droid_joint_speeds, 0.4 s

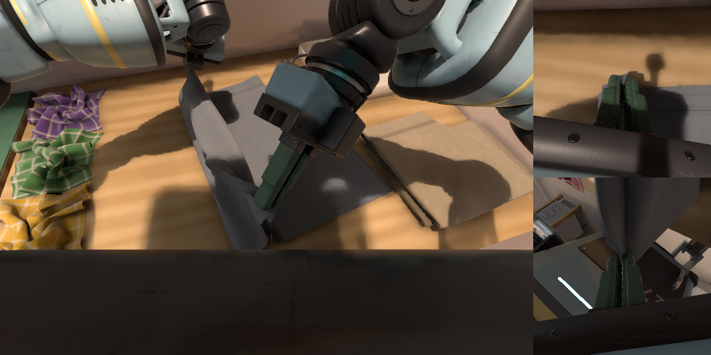R joints 113 29 -68 118 132 -78 57, 291 -2 1002, -62 47 -63, 27 -63 -73, 4. L joints 128 22 -98 83 55 -93 68, 679 184 914, 52 42 -74, 22 -91 -36, 7. Torso joints 333. Base. Head 0 62. Camera 202 0 1215, 47 0 -88, 0 -100 0

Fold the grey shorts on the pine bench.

[-0.12, 0.37, -0.01, 0.11, -0.16, -0.14, -0.18, 0.99, -0.06, -0.25, 0.00, -0.29, -0.01, 0.07, -0.02, 0.96, -0.002, 0.000, 0.000, 0.000, 0.00, 0.00]
